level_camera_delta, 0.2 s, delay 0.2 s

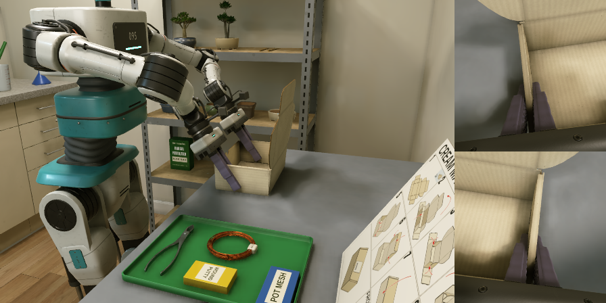R 23 433 990, 54 82 -18, -32 0 -95, 9. L 99 426 1212, 55 81 -19, -32 0 -95, 9. Base. Camera 454, 0 32 95, 100 1 0

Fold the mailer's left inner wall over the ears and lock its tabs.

R501501500500500500491 L501498501500500500498 B500500500
